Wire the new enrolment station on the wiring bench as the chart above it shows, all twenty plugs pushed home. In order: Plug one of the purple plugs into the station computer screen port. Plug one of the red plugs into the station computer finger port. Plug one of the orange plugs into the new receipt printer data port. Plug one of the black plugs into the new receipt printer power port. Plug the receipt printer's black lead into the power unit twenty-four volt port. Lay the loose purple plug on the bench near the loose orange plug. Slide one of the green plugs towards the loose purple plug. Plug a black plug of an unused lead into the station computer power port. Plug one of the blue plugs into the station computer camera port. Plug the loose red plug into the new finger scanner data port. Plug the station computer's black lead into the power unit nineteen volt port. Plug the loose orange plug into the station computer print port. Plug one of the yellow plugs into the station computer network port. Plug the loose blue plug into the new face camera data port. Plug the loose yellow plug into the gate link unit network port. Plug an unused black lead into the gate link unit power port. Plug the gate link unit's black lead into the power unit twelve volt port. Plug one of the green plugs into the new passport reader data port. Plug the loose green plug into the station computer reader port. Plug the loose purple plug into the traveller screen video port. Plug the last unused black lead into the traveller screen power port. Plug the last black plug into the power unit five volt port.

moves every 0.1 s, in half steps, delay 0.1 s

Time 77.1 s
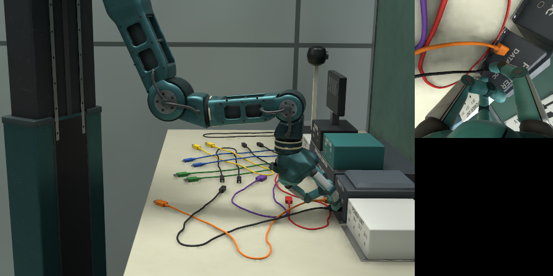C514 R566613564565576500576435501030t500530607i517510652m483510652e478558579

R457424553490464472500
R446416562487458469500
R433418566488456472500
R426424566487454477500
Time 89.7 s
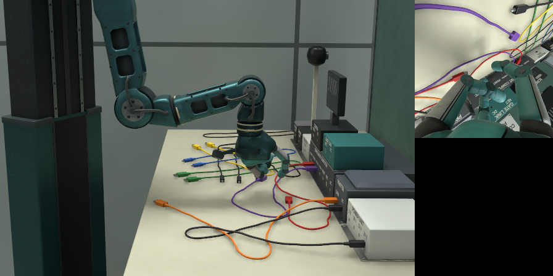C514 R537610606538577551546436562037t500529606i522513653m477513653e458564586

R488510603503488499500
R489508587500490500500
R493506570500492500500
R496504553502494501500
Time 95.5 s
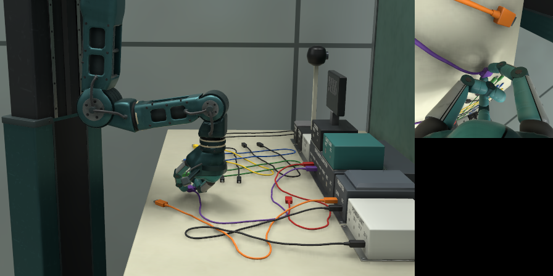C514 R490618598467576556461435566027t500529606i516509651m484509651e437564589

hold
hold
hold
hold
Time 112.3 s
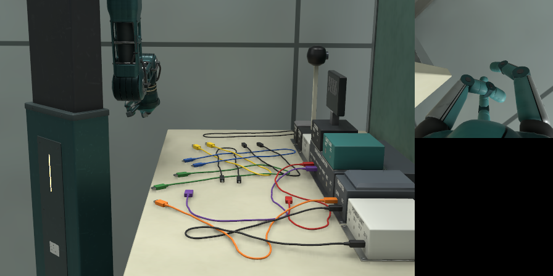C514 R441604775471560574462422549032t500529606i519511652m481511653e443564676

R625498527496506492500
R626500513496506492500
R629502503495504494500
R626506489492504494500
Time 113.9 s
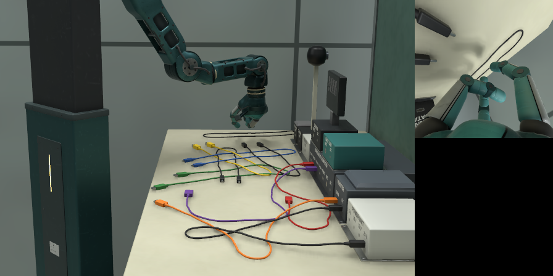C514 R533610746479576562466435568032t500529606i519511652m481511653e482551689

R535506434495502507500
R524504451
R516502465496502502500
R508500481
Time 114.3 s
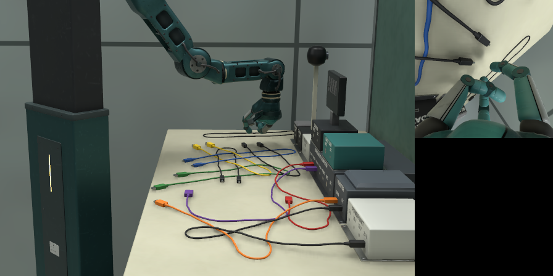C514 R540611732476576560470435570032t500529606i519511652m481511653e488549685

hold
R500502500500500500500
hold
hold
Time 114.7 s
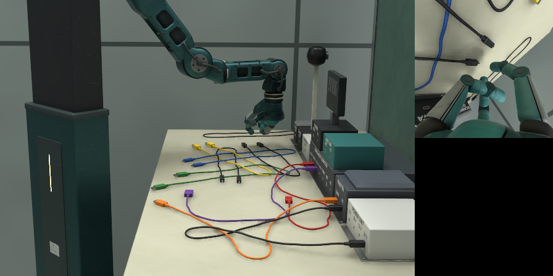C514 R542612729476577559471436571032t500529606i519511652m481511653e489548684

R505510489
R511522481500502500500
R513532477500504500500
R511534483
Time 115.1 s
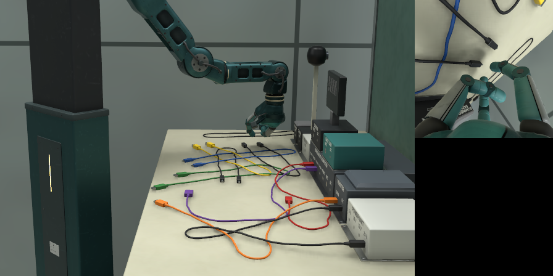C514 R543614728476577560471436571032t500529606i519511652m481511653e490548684

R507530490
R504522498
R500512500
hold
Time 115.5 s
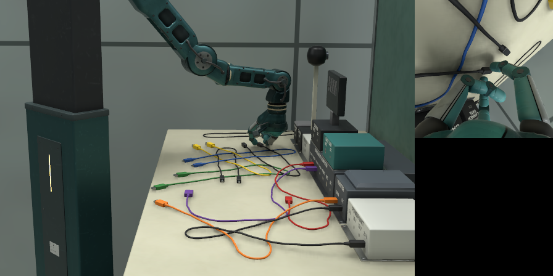C514 R544620725476576560472436571032t500529606i519511652m481511653e493546683

hold
hold
Ri493496501m508495500
Ri485491492m515491492
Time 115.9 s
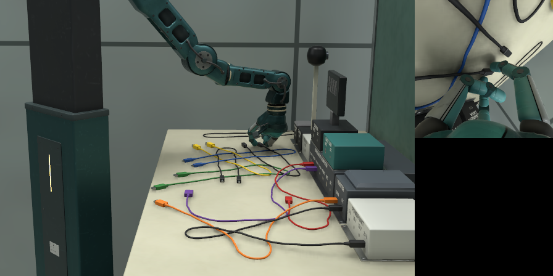C514 R544620725477577560472436571032t500529606i519511652m481511653e493546683

Ri485491492m515491492
Ri485491491m515491491
Ri485492490m515492490
hold
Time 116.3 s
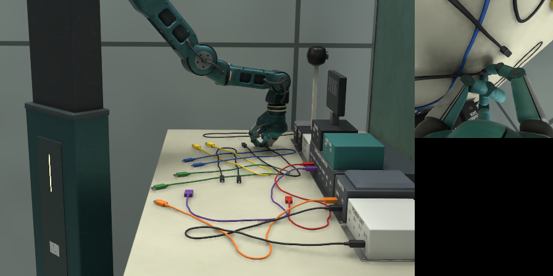C514 R544620725477577560472436571021t500529606i512507650m489506650e493546683

hold
Rt500500498
Rt500500497
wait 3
R500484500
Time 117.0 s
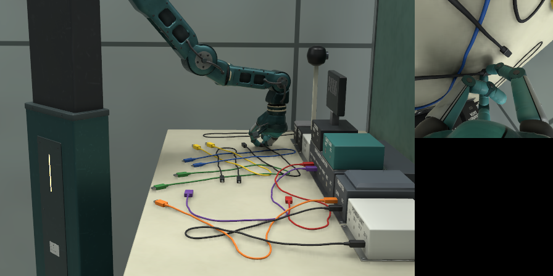C514 R544620725477577560472436571020t500529604i512507649m489506650e493546683

R499468497500502500500
R497456483500512500500
R491454467500524500500
R486450442502540501500
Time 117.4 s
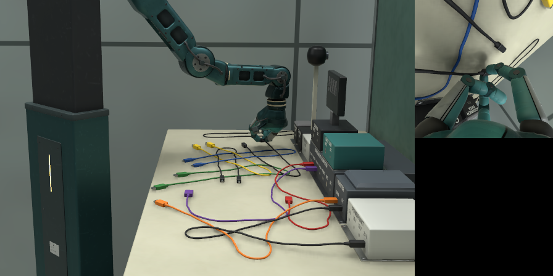C514 R544615724479577560474436572020t500529604i512507649m489506650e490548682

R482448423502552501500
R484456402502560501500
R488470393502564501500
R494480385502564501500
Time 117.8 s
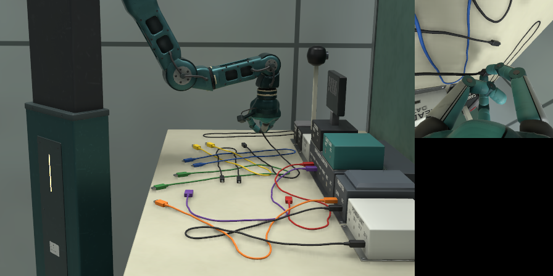C514 R542605710500577564499436577020t500529603i512507649m489506650e477557673

R497484380502564501500
R501488377502562501500
R503492379502560501500
R505494380500556500500
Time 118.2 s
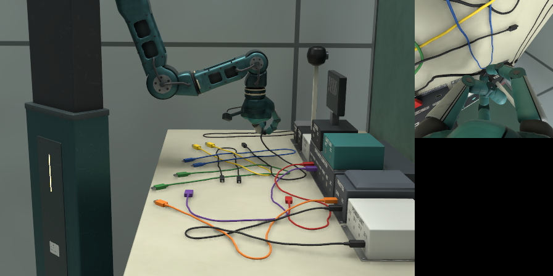C514 R542601685529576559533435568020t500529603i512507649m489506650e467561666

R506498378500556500500
R507500379500554500500
R509500380500554500500
R512500380499554502500
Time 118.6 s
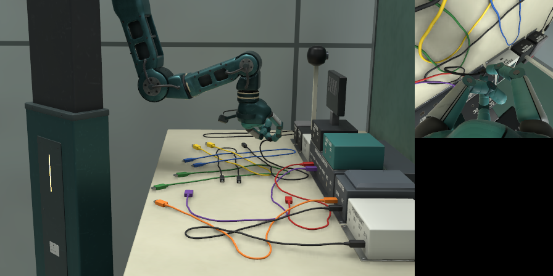C514 R544600660549575544557434549020t500529604i512507649m489506650e464561660

R513502381499552502500
R516502380498548499500
R521502381498544499500
R525502382498540499500
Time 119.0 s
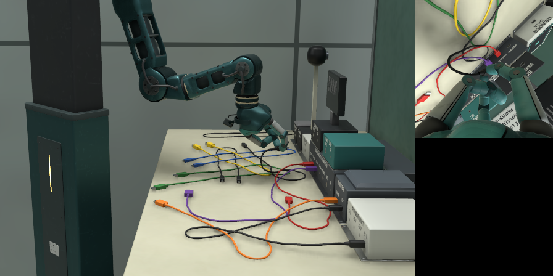C514 R547601635561575524571434526020t500529603i512507649m489506650e466560654

R530504385500534500500
R535508396500528500500
R538510409500522500500
R533512426498516499500
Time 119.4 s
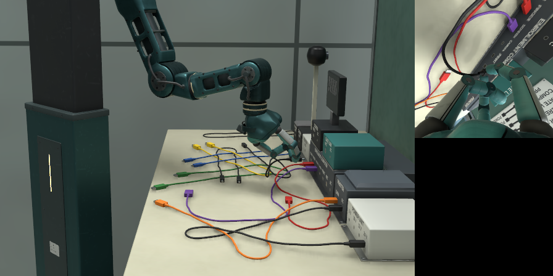C514 R553602611566575508575434507020t500529604i512507649m489506650e474555644

R529510440498512499500
R522508457
R517504471500504500500
R507502486
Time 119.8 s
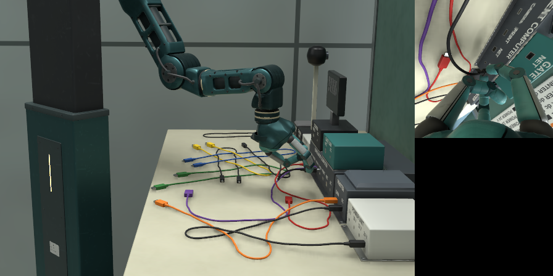C514 R560604598567575502575433501020t500529603i512507649m489506649e482549637

hold
R499500502499502502500
hold
hold
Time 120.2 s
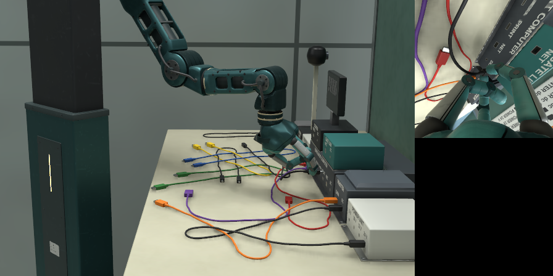C514 R561604596566575501575434500020t500529603i512507649m489506649e483547635

R500500500
hold
R500504500
R500518500499502497500
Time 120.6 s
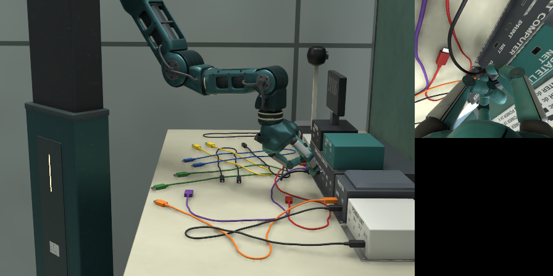C514 R561604596566575501575434500020t500529604i512507649m489506649e483547635

R499532502501504496500
R501544503501504496500
R503546502501504496500
R509536501
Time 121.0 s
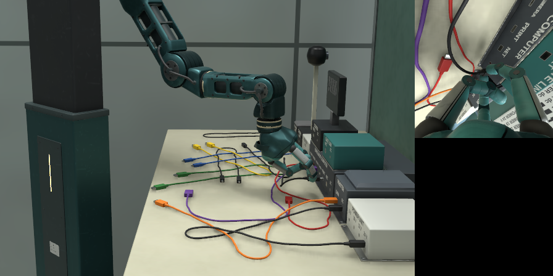C514 R561610596568574500574432498020t500529603i512507649m489506649e483548636

R512524501
R514512500
R514506500
R514500500
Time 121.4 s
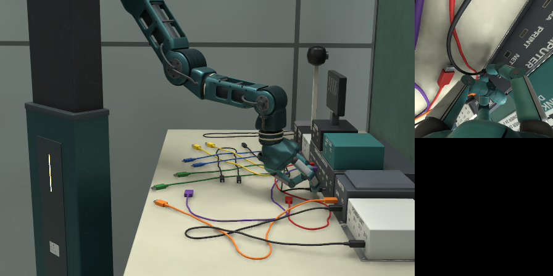C514 R563616596569573499573431497020t500529604i512507649m489506649e485546635

R512498501
R512498501
R512500501
R513498499
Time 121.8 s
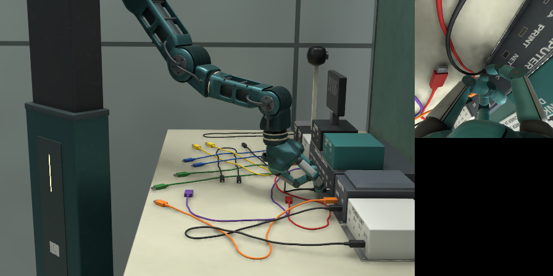C514 R565616597568573499573432497020t500529603i512507649m489506649e487544634

R514500500
hold
hold
hold
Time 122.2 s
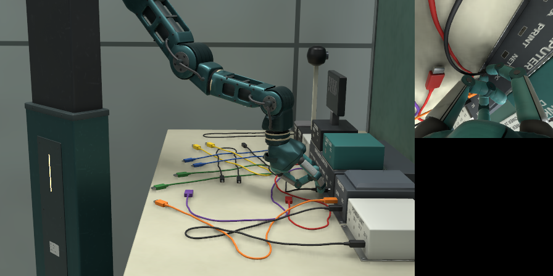C514 R566616597568573499573432497020t500529603i512507649m489506649e489542633

hold
R514498500
R522498500
R526498498
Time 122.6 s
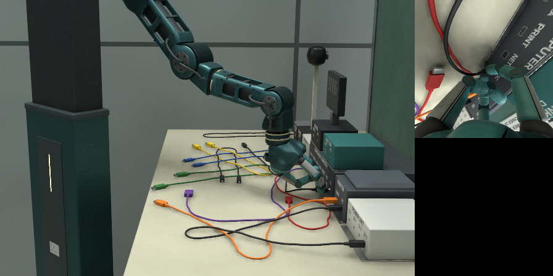C514 R567616597568573499573432497020t500529604i512507649m490506649e489542633

R527498499
hold
R517498500
R507498500t500500501
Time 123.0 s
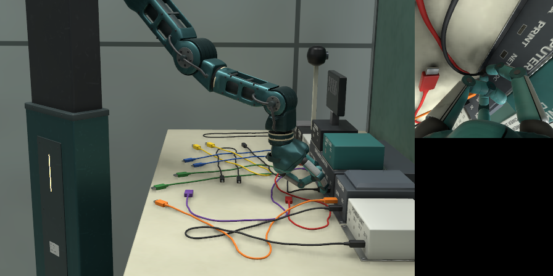C514 R568616596568573500573432497020t500529603i512507648m489506648e492539632

R498498499t500500502
R497498501
hold
hold
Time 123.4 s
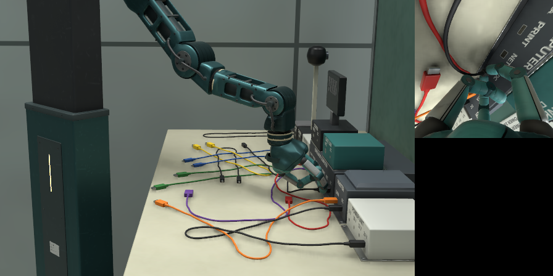C514 R568616596568573499573432498020t500529605i512507649m489506649e490542633

hold
Rt500500498i502501499m498501498
Ri507504499m493504499
Rm493504499
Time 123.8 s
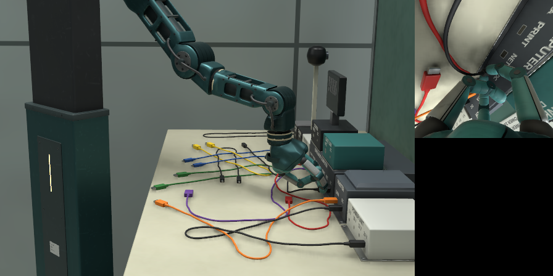C514 R568616597568573499573432497021t500529605i512507649m489507649e490542633

Ri507504498m493504498
Rt500500501i504502502m495503501
Ri500500503m499501503
Rt500500502i496497502m504498502
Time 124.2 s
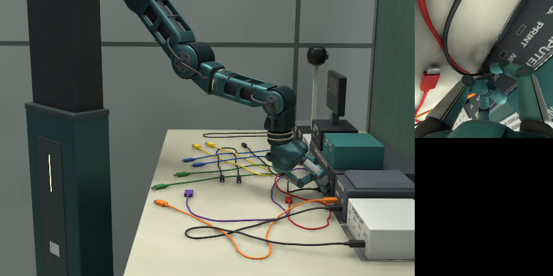C514 R568616597569573499573431497032t500529604i519511647m481511647e490542633

Rt500500502i496498502m504498502
Ri498499503m502499503
hold
hold
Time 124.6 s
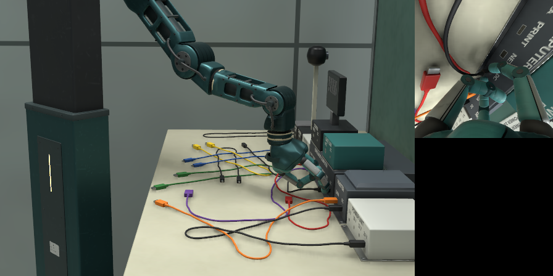C514 R568616597569573499573431497029t500529606i517510651m483510651e490542633

hold
R496490499
R489476495500502500500
R475462483501516498500
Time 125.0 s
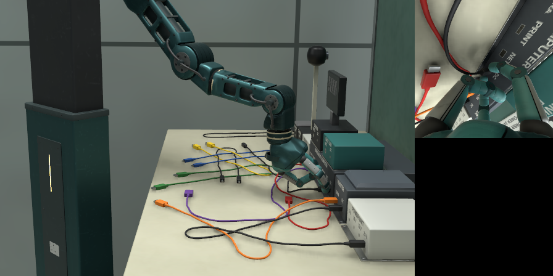C514 R567615596569573499573431497029t500529606i517510653m483510653e489542633

R459452472501532498500
R444450469499548497500
R436454473498560496500
R432466490498566496500
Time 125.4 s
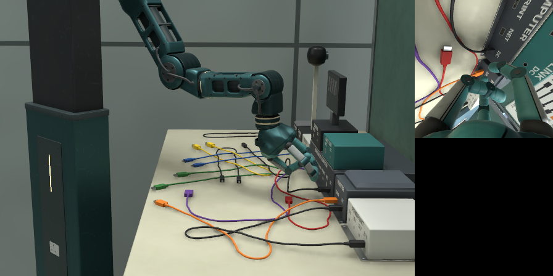C514 R558605590567572482569431480030t500529606i517510653m483510653e481549637

R434474508498568496500
R436482529496568495500
R439488543496566495500
R441494554498564496500
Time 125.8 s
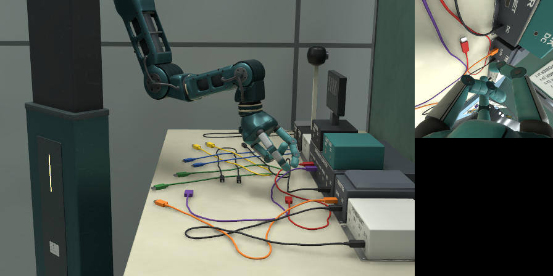C514 R544600592553569451550428452029t500529606i517510653m483510653e470557647

R443498558497562498500
R444500561496560499500
R447502560496558499500
R447502563497558498500
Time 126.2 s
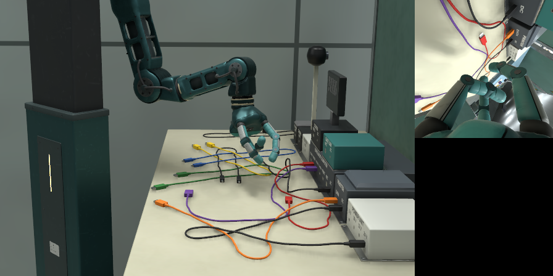C514 R532599604528567431525426438029t500529606i517510653m483510653e462562657

R449502564497558498500
R448504569496558499500
R449506572494558501500
R450510577497558501500
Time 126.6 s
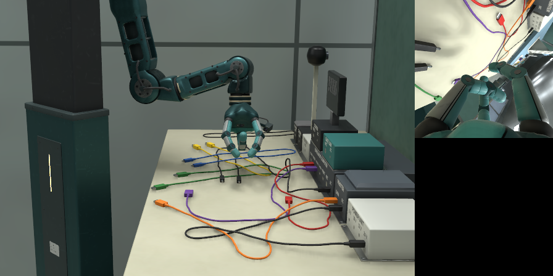C514 R521600617499565424498424435029t500529606i517510653m483510653e458563663

R449514582497558501500
R452518588499554502500
R452522595498552503500
R455524605499550502500
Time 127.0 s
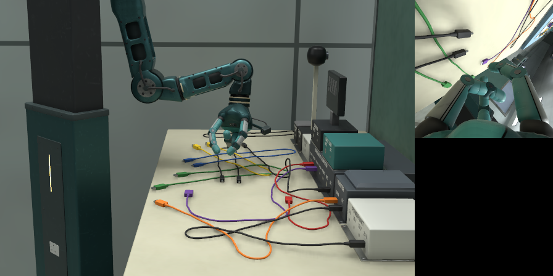C514 R510603634469563428475422442029t500529606i517510653m483510653e458563666

R457526609499548502500
R461528604499544502500
R466528596499538502500
R473526583500530500500
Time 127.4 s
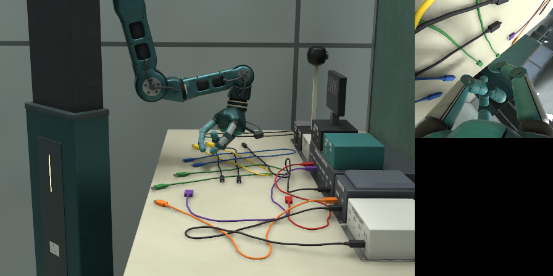C514 R500608656447561440460420455029t500529606i517510653m483510653e459563669

R480520569500524500500
R485516550502518501500
R490510537502512501500
R494506520
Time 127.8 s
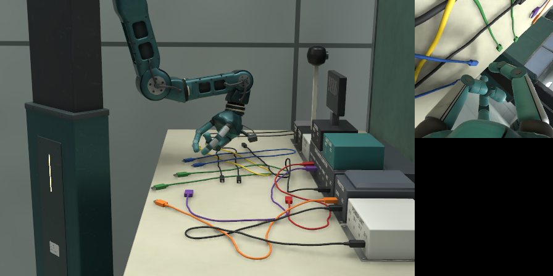C514 R496612669438560449454420462029t500529606i517510653m483510653e460562672

hold
hold
hold
R501510496500512500500
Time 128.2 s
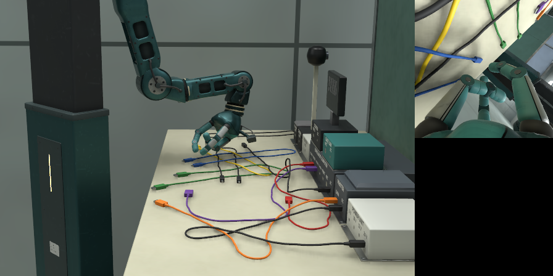C514 R496612671438560450453420462029t500529606i517510653m483510653e461562673

R500522490500522500500
R501532488500526500500
R501534488500524500500
R500532493
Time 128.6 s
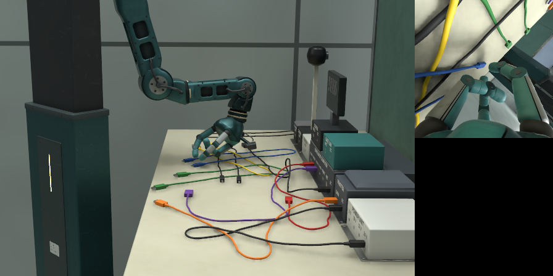C514 R495617670431560459449420469029t500529606i517510653m483510653e462562672

R499526497501506498500
R499516502
R497510501
hold
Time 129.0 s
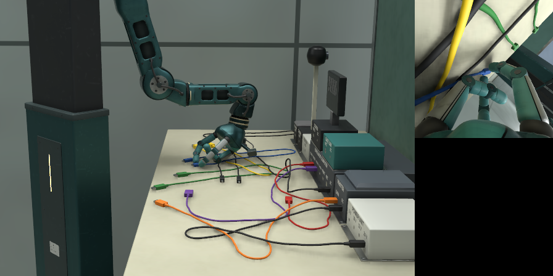C514 R496621669430561463446421471031t500531604i517510653m483510653e463562671

hold
Ri492495500m508495500
Ri485491492m515491492
Ri485491492m515491492
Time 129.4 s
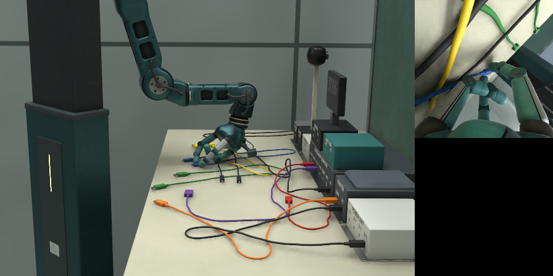C514 R496621669430562463446421471028t500531604i516509654m484509654e463562671

Ri488493492
Ri490493494m511493494
Ri490493494m511493495
Ri490493494m510493495
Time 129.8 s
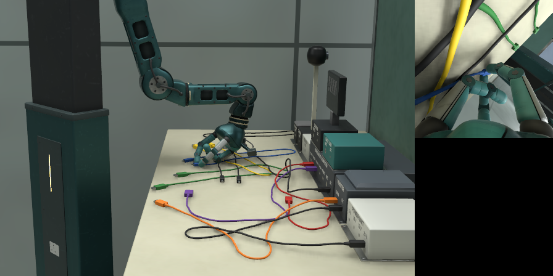C514 R495621669430561463446421471023t500531605i513507652m488507651e463562671

Rt500499500i490493494
Rt500499499i490493495m510493495
Ri490493495m510493495
Ri490493494m510493495
Ri490493494m509493495
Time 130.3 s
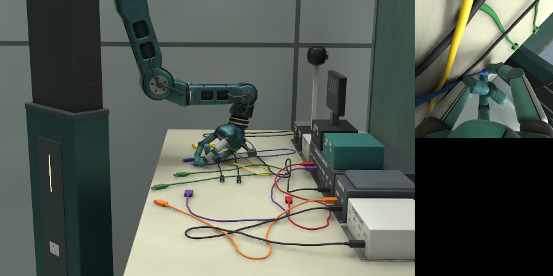C514 R496621669430561463446421471023t500530603i513507652m488507652e463562671

Rt500499502i490493494m509493495
Rt500499503i490493494m509493495
Ri490493494m509493495
hold
hold
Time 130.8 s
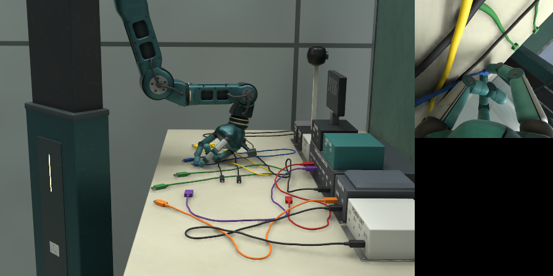C514 R495621669430561463446421471023t500530604i512507652m488507652e463562671

hold
hold
hold
hold
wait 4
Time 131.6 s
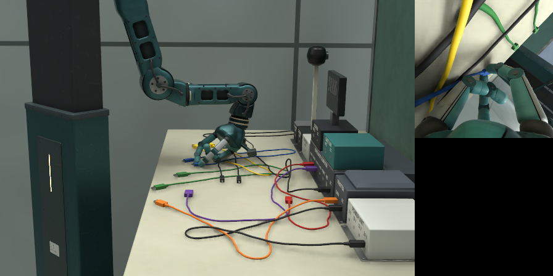C514 R495621669430561463446421471023t500530604i512507652m488507652e463562671

hold
hold
R498488499
R502472497499496502500
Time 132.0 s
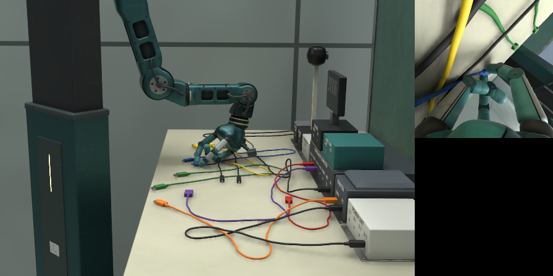C514 R495621669430561463446421471022t500530605i512507652m488507652e463562671

R517462492499480502500
R531464490500462500500
R543468483501446498500
R547472477501438498500
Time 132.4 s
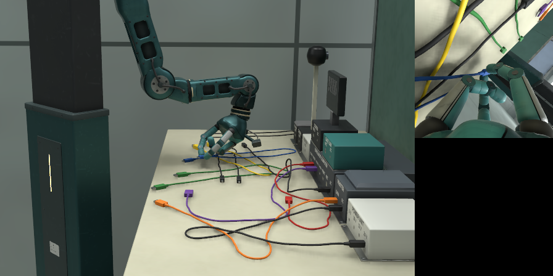C514 R500614667438561451452421462022t500529606i512507652m488507652e463562672

R550476476503434499500
R551480474503434499500
R550482473503436499500
R549484471503436499500
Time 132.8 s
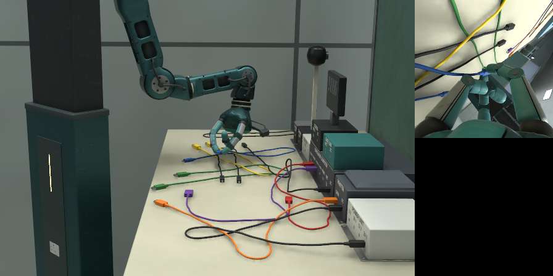C514 R511609661466563430473422443022t500529606i512507652m488507652e463562673

R547486469503434499500
R549488471503434499500
R547490469502434501500
R549490468502436501500
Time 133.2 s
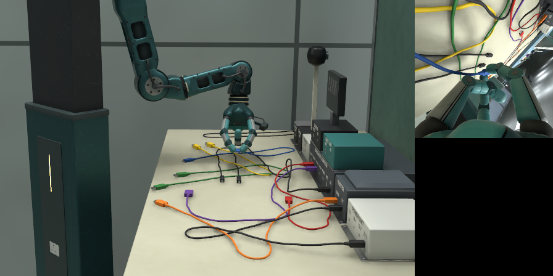C514 R522606655501565424502424435022t500529606i512507652m488507652e459563671

R547490467502438501500
R547490467503438502500
R546492468503440502500
R546492468502442501500
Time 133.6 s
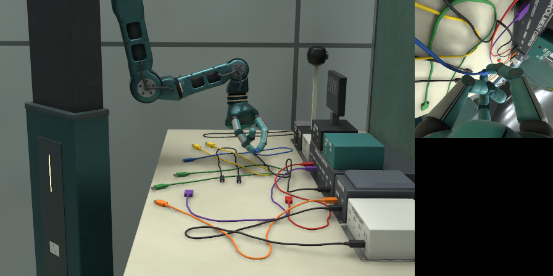C514 R533604649532567433531425441022t500529606i512507652m488507652e455563668

R546492468502444501500
R544494467501444503500
R544496467501444503500
R544498467501444503500
